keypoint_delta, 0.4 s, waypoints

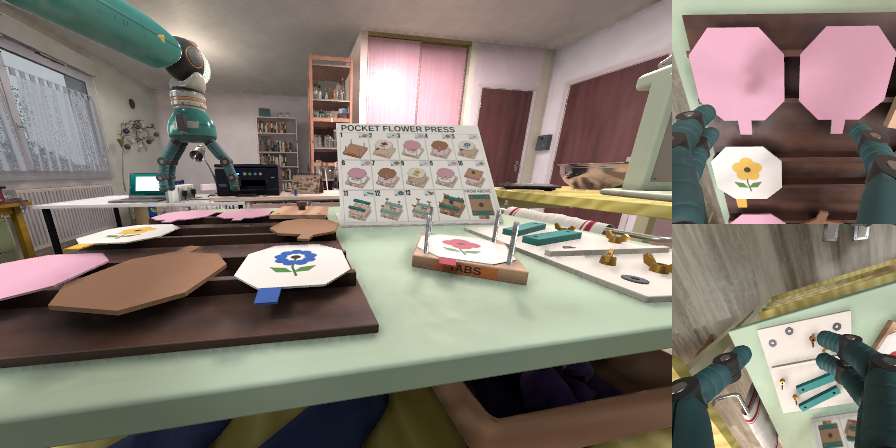R 447 -70 179, 0 100 0, -100 0 8, 60, tips 0 -39 145, 12 38 146, -12 38 146. L -295 26 495, 0 100 3, 100 0 7, 124, tips 0 71 145, 12 -70 147, -12 -70 147. Base. Camera 925, 0 23 97, 100 0 0

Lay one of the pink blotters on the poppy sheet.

R501500500494500499503499500t500499500i500500500m500500500 L433512527503500511496499488t500500500i500500500m500500500 B500500500
